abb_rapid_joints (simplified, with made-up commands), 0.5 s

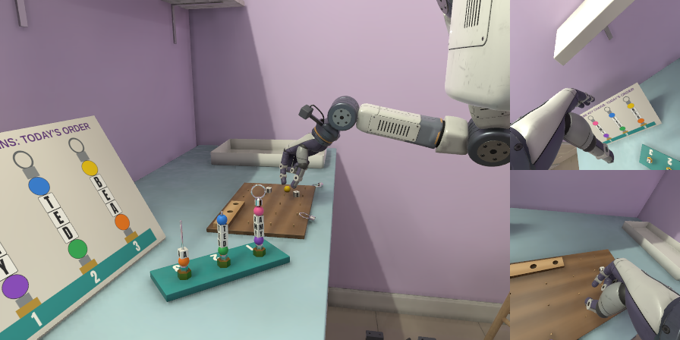R joints -25 23 21 121 19 -62 47, 403 -412 69, 23 25 -94, 73 -68 0, 13, tips 15 27 124, 15 66 126, 6 43 74, -10 41 66, -21 39 60. L joints 101 10 -71 77 62 -97 61, 625 -19 495, 0 0 -100, -100 0 0, 96, tips 15 12 123, 21 -106 124, 4 -106 125, -13 -107 122, -28 -104 102. Torso joints 790. Camera 281 565 364, 21 -94 -26, -98 -21 -2
T_ROB_R: MoveAbsJ [-24.7,23.0,20.7,120.8,19.1,-61.6,46.8], v10, fine, tool0;
T_ROB_R: g_MoveTo 12.7;
T_ROB_R: Set_thumb [15.1,27.0,124.4];
T_ROB_R: Set_index [14.8,66.1,125.8];
T_ROB_R: Set_middle [5.9,43.5,73.9];
T_ROB_R: Set_ring [-10.0,40.6,65.8];
T_ROB_R: Set_little [-21.5,39.3,59.7];
T_ROB_L: MoveAbsJ [101.5,10.0,-71.0,76.5,62.1,-96.8,60.6], v10, fine, tool0;
T_ROB_L: g_MoveTo 96.0;
T_ROB_L: Set_thumb [15.1,12.0,123.1];
T_ROB_L: Set_index [21.1,-105.7,124.2];
T_ROB_L: Set_middle [4.0,-106.2,125.3];
T_ROB_L: Set_ring [-12.5,-106.9,121.5];
T_ROB_L: Set_little [-28.1,-104.4,102.2];
Set_torso [790.0];

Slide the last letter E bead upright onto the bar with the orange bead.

T_ROB_R: MoveAbsJ [-24.4,16.2,26.8,117.4,9.6,-61.5,54.3], v150, fine, tool0;
T_ROB_R: g_MoveTo 13.1;
T_ROB_R: Set_thumb [14.9,27.1,124.4];
T_ROB_R: Set_index [14.5,66.1,125.8];
T_ROB_R: Set_middle [5.7,43.4,73.9];
T_ROB_R: Set_ring [-10.0,40.6,65.3];
T_ROB_R: Set_little [-21.3,39.3,59.8];
